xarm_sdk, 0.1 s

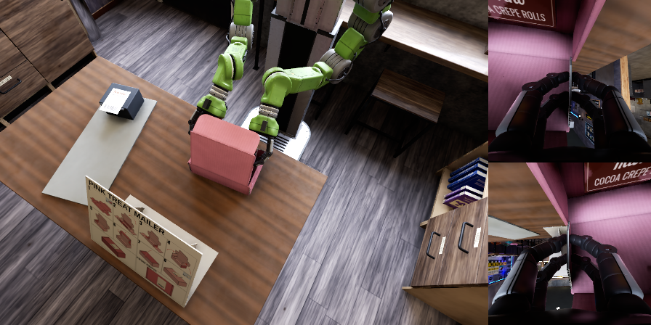R 566 -102 149, 80 -4 -60, 9 99 5, 0, tips 18 -8 146, 18 6 145, -18 7 146, -18 -6 146. L 555 101 151, 79 14 -60, -20 98 -4, 0, tips 18 7 146, 18 -6 146, -18 -6 146, -18 7 146. Base. Camera 913 230 880, -42 -19 -89, -47 88 3
right.set_servo_cartesian([565.8, -101.6, 149.0, 175.5, 53.2, 171.2])
right.set_gripper_position(0)
right.move_thumb(18.3, -7.7, 146.2)
right.move_index(18.4, 5.7, 145.5)
right.move_middle(-18.4, 7.3, 146.4)
right.move_ring(-18.4, -6.1, 146.4)
left.set_servo_cartesian([554.5, 101.3, 150.7, -176.0, 53.0, -165.3])
left.set_gripper_position(0)
left.move_thumb(18.5, 7.5, 145.5)
left.move_index(18.4, -6.1, 145.6)
left.move_middle(-18.4, -6.1, 146.3)
left.move_ring(-18.4, 7.4, 146.3)
base.move(0.0, 0.0, 0.0)

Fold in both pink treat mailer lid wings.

right.set_servo_cartesian([557.3, -103.3, 140.1, 174.3, 59.9, 172.1])
right.move_thumb(18.4, 5.0, 140.2)
right.move_index(18.4, -10.6, 136.8)
right.move_middle(-18.4, -11.6, 137.0)
right.move_ring(-18.4, 12.8, 136.4)
left.set_servo_cartesian([546.0, 101.5, 140.8, -174.5, 59.9, -165.9])
left.move_thumb(18.5, -4.4, 139.8)
left.move_index(18.4, 9.3, 138.2)
left.move_middle(-18.4, 13.7, 135.9)
left.move_ring(-18.4, -11.2, 136.8)
base.move(0.0, -0.2, 0.0)
